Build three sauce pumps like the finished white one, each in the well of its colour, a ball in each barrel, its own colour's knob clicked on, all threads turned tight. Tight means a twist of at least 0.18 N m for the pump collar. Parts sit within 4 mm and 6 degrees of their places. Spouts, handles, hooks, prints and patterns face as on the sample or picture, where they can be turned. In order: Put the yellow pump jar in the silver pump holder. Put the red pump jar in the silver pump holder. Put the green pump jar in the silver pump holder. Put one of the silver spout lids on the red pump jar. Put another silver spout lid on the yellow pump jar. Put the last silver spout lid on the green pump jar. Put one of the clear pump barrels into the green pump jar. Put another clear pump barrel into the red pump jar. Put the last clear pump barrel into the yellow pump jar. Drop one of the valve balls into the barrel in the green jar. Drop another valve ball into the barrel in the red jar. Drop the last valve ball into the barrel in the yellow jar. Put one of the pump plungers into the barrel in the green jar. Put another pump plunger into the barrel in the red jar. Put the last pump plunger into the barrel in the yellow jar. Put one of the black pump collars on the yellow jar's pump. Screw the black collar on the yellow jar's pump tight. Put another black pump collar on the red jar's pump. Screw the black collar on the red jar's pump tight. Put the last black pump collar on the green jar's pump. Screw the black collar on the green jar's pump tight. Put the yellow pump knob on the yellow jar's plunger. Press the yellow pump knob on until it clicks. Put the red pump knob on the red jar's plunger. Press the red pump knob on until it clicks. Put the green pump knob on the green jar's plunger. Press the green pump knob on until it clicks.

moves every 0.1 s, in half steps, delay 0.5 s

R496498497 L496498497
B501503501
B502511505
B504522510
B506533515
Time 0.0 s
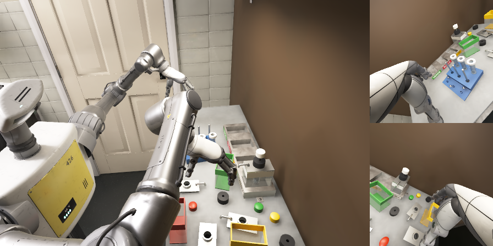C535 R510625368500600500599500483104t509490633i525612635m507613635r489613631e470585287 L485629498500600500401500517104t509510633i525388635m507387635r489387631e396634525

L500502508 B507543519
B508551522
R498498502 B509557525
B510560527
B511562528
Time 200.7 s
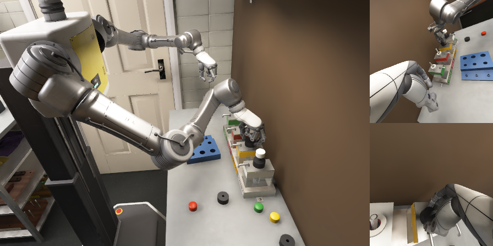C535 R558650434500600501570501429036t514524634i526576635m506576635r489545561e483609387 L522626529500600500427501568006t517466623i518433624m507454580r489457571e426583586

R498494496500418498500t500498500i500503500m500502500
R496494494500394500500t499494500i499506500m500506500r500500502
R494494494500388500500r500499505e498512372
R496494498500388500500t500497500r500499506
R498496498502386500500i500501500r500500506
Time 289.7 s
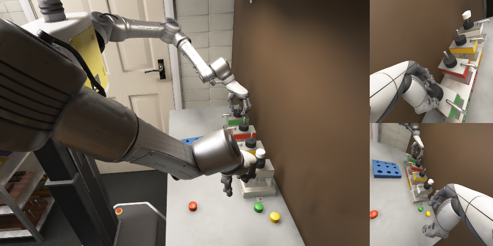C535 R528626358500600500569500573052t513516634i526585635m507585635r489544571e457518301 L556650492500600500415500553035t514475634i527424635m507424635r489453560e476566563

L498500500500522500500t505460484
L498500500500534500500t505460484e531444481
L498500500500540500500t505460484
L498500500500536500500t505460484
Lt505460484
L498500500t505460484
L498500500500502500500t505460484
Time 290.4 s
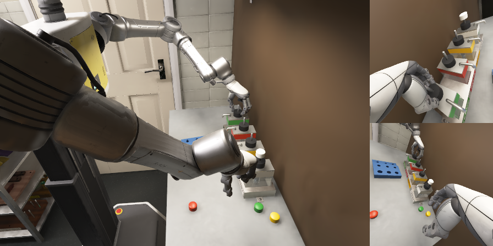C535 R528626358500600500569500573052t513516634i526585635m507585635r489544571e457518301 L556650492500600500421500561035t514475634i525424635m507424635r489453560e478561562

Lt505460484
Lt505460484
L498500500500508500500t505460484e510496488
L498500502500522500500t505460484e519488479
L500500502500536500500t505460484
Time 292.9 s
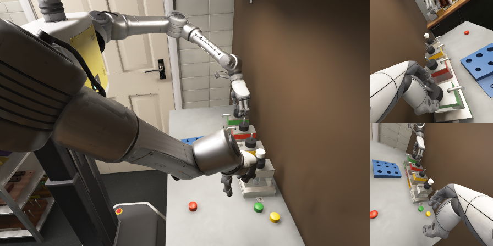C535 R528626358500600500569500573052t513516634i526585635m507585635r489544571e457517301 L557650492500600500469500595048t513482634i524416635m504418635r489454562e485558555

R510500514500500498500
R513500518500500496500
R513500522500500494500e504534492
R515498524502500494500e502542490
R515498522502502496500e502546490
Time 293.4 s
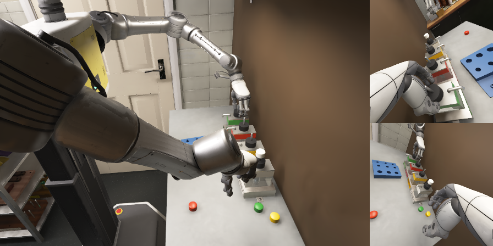C535 R528626359500600500569500573052t513516634i526585635m507585635r489544571e458518301 L557650492500600500469500595052t513484634i525415636m507415635r489457570e484558555

R515496522500502496500e504546492
R511494520500502496500e496550488
R510492516e496552490
R506490510500502498500e492552490
R502488506500502498500e486550488
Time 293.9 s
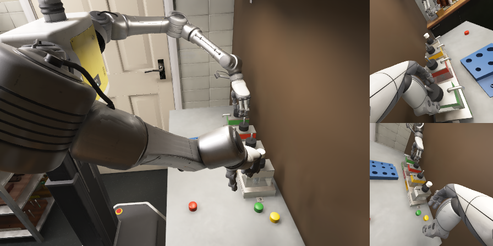C535 R533626364504600501569497572052t513516634i526585635m507585635r489544571e459526299 L557650492500600500469500595052t513484634i525415636m507415635r489456571e484558555

R496486498500502500500e478554485
R492482492e476548485
R488482488500500502500e476546487
R484480486500500502500e474540489 Le502506494
R481482481500500504500e472542489
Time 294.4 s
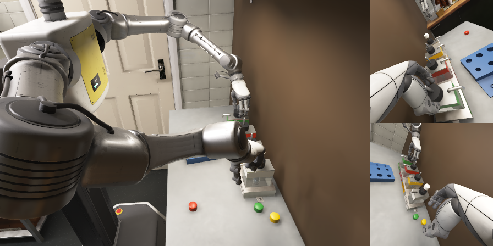C535 R536624368505600501570496571052t513516634i526585635m507585635r489544571e456538296 L557650492500600500469500595052t513484634i525415636m507415635r489456571e484558555

R483476477500498504500e472530489
R481482477e476530491 Le508500490
R481482479498498502500e478526493
R481482481498498502500e482520495
R482488485e488516498
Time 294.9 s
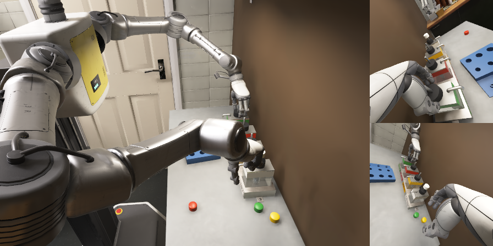C535 R533620364503600501570497571052t513516634i526585635m507585635r489544571e447548292 L557650492500600500469500595052t513484634i525415636m507415635r489456571e484558555

R486490490500498502500e490516498
R490492494e496514500
hold
hold
hold
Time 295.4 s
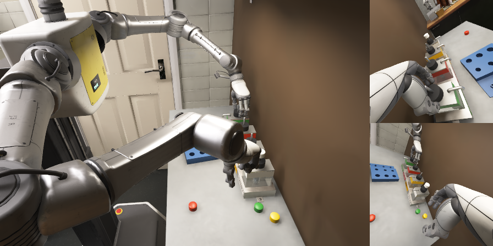C535 R529616358501600500569499572052t513516634i526585635m507585635r489544571e440553289 L557650492500600500469500595052t513484634i525415636m507415635r489456571e485557554

hold
hold
hold
R496498500
hold
hold
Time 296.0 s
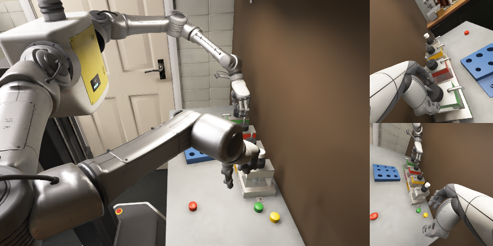C535 R528616357500600500569500573052t513516634i526585635m507585635r489544571e439554289 L557650492500600500469500595052t513484634i525415636m507415635r489456571e485557554

R514522506i500499500m500499500 L496470502500498500500
R532550511500498500500t501504500i500496500m500496500 L494442504500496500500
R547574517500496500500t501505500i500495500m500495500 L488418514500488500500
R555584520498496500500 L477414523500480500500
R557588522498496498500t500503500i499498500 L459420543500476500500
R557588522498496498500t501516498i499492499m500492498r500500498 L444436558500476500500e448428552
R557590522500496498500t500501500i500499500m500499500r500500501 L434456570498476500500e436440556
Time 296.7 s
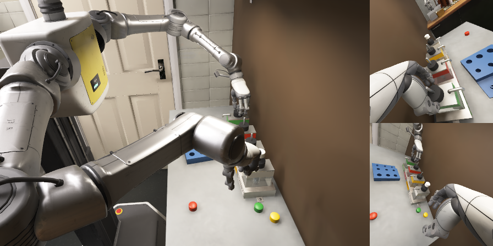C535 R531621358500600500568500573050t513517634i526583635m507583635r489544571e442559290 L556645492500600500467500595052t513484634i525415636m507415635r489456571e484553556

R559590522500496498500m500501500r500500501 L430474574498476502500e430454554
R559592520m500504501 L426488576500476502500e424468554
R559592520498496498500 L426496578500476502500
R561590518498496496500i500501500 L426498576500476500500
R559588520498496496500 L428500574500476500500
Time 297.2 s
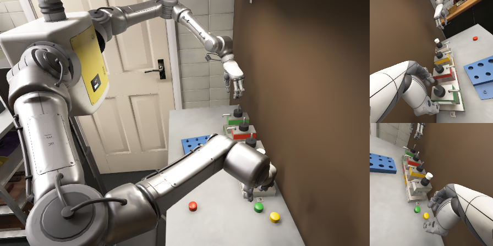C535 R546644363499600500565501576030t515529633i525575635m507575634r489544570e455578301 L546627503501600500449500586052t513484634i525415636m507415635r489456571e471534570

R548576515 L438500562500480502500
R536556511498498498500 L453500547500486502500
R520532505 L473498523
L490498504500498500500
R500500498 L498498496
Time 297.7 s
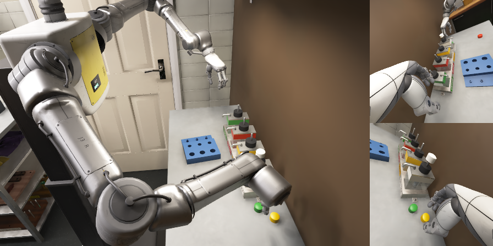C535 R562667368499600500562500578041t514522634i526579635m507579635r489544571e469592319 L528626523501600500432500573052t513484634i525415636m507415635r489456571e449529584

hold
R498500498
R498512498
R498526498t500501500i500499500m500498500
R498532498t501504500i500495500m500495500
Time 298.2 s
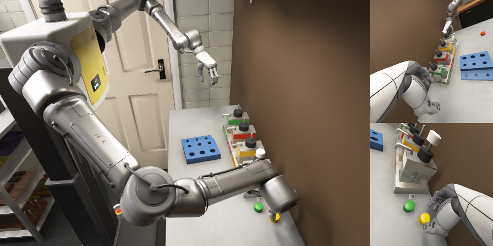C535 R567675369500600499562501579041t514522634i526579635m507579635r489544571e474595327 L522626529500600500427500569052t513484634i525415636m507415635r489456571e441529587

R498528498m500495500
R496516500t501504500i500495500m500495500
R496504498t500503500i500495500m500495500
Rt500503500i500495500m500495500
Rt500503500i500495500m500495500
